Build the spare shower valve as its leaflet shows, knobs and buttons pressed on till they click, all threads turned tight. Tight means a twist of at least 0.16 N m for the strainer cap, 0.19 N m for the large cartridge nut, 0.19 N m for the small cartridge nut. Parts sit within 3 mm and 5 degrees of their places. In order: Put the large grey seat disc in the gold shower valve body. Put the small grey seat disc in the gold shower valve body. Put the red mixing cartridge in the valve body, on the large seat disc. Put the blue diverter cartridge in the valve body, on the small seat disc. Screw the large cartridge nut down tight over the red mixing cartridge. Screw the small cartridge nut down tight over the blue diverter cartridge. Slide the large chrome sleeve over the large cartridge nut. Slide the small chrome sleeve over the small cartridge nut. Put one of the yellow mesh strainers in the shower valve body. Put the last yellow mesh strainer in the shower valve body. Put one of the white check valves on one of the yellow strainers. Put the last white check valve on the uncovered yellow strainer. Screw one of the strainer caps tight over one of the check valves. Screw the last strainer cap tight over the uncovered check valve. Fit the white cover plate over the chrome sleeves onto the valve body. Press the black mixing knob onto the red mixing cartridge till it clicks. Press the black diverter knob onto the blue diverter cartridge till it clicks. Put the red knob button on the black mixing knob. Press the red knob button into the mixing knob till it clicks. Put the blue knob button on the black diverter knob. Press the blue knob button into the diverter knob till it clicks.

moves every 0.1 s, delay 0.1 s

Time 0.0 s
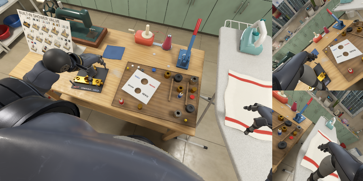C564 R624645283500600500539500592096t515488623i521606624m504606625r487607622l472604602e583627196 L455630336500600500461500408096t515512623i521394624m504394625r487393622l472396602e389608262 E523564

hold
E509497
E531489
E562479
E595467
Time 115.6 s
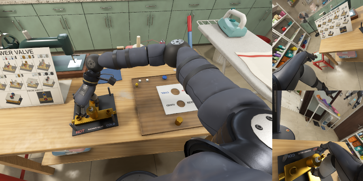C550 R448632329500600500444500417049t515515624i524579626m506579625r490540566l479539559e534570346 L370575227500600500565500424096t515512623i521394624m504394625r487393622l472396602e394585154 E470550

R500500500501449499500
R500499500501455499500
R500499500501474499500
hold
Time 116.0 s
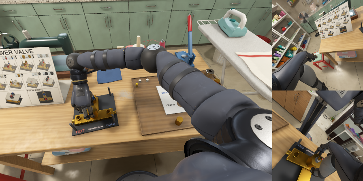C550 R449632329499600499523499403049t515515624i524579626m506579625r490540566l479539559e515570340 L370575227500600500565500424096t515512623i521394624m504394625r487393622l472396602e395584154 E470550

R501500501501499500500
hold
Rt500505500i500494500m500495500
R499501500501502500500
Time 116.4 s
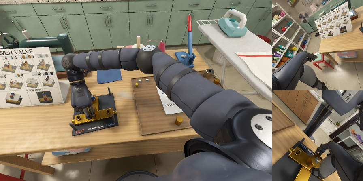C550 R449632329500600499530500405049t515515624i524579626m506579625r490540566l479539559e513570339 L370575227500600500565500424096t515512623i521394624m504394625r487393622l472396602e394584154 E470550

R500501501500504500500t500505500i500494500m500495500
R501501501500504500500t500501500i499498500m500499500
R500501501500503500500t500510498i499494499m500494498r500500498l500501499
R500501500500504500500t502520496i498489498m500490497r500500497l501500497e502496502
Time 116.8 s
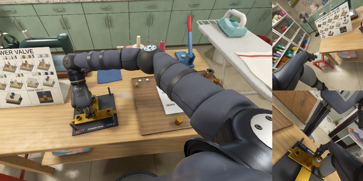C550 R449632329500600500526500403041t515518625i524574626m506575626r490540566l479539559e514570340 L370575227500600500565500424096t515512623i521394624m504394625r487393622l472396602e394584154 E470550

R500500500500509500500t502525494i498486497m499487496r500500497l501500497e507497504
R500500500500518500500r500500497l501501497
R500500500500528500500t503526493i499486497m500486496r500500497l501501498
R500500500500539500500m500487496r500500497l500500498e536499512
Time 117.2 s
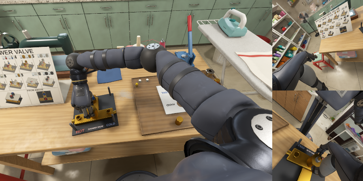C550 R449632329500600500511500401038t515520624i524573626m506573625r490540563l479539556e517569342 L370575227500600500565500424096t515512623i521394624m504394625r487393622l472396602e394584154 E470550

R500501500500547500500r500500497l500500498
R500501500500550501500
R500500500500550501500r500501497l500501498e541489508
R500500500500545500500
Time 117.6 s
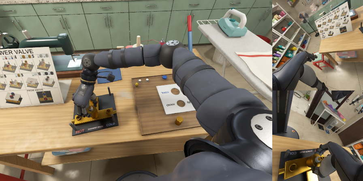C550 R448632329500600500448500415037t515520624i525572626m506573625r490540559l479540553e535569346 L370575227500600500565500424096t515512623i521394624m504394625r487393622l472396602e394584154 E470550

R499501501500540500500e519476503
R499501501500535500500r499501499l500501499 Le501499500
R500501500500530501500e503472500
R500500501500527500500
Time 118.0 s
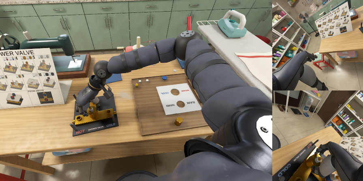C550 R448634329501600500411501455037t516520624i525572626m506573625r490541557l479541552e544561348 L370576227500600500565500424096t515512623i521394624m504394625r487393622l472396602e395585154 E470550

R499501501500526500500r500501499e495477499
R500501500500527500500
R500501500500529500500
R499501501500532500500
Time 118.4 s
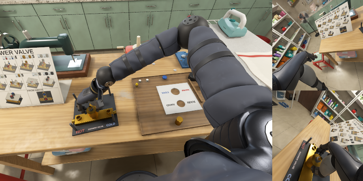C550 R448632329500600500400500499037t515520624i525572626m506573625r490542556l478542551e544551348 L370575227500600500565500424096t515512623i521394624m504394625r487393622l472396602e394585154 E470550

R499501501500536500500
R499501501500543500500e481520498
R499501501501549499500
R499501501501552499500e461516494
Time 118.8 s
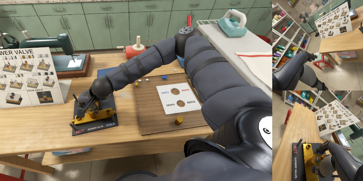C550 R448632329500600499414500551037t515520624i525572626m506573625r490542556l478542551e541560348 L370575227500600500565500424096t515512623i521394624m504394625r487393622l472396602e394585154 E470550

R499501502500552500500
R499501502500552500500e457517488
R500500502500552499500
R500501501500552498500e458512483
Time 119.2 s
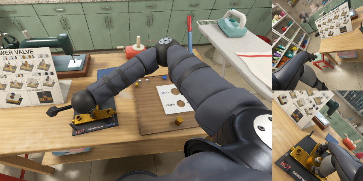C550 R448632329499600499473500596037t514519624i525571625m506572625r490542556l478542551e524567345 L370575227500600500565500424096t515512623i521394624m504394625r487393622l472396602e394585155 E470550

R500501501500552498500e458493483
R500501501500552498500e460481483
R500501501500551499500e465480483
R500500501500552499500e472484484
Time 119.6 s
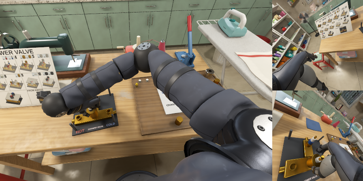C550 R448633330499600500547501588037t513519624i525571625m506572625r490542556l478542551e507566338 L370575227500600500565500424096t515512623i521394624m504394625r487393622l472396602e394585155 E470550

R500500501500544499500t506527493i497487497
R500500501499524499500
hold
hold
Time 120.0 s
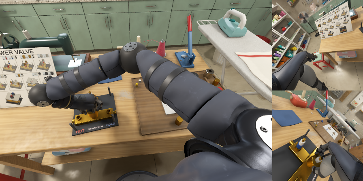C550 R448633330500600501588500547037t513520624i524571626m505573625r490542556l478542551e500563333 L370575227500600500565500424096t515512623i521394624m504394625r487393622l472396602e394585154 E470550

hold
Re501505500
Re501511500
Re502513500
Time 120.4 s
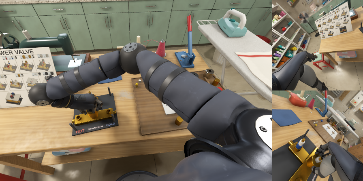C550 R448633330500600500588500547037t514520624i524571626m505573625r490542556l478542551e500564333 L370575227500600500565500424096t515512623i521394624m504394625r487393622l472396602e394585154 E470550

R500500501500499500500t505518496i499491498m501492498
R500500501500494500500t501504500i500498500m500498500
R500499500499487499500t500499500i500501500m500501500
R500499501499479499500t499498500i500502500m500502500
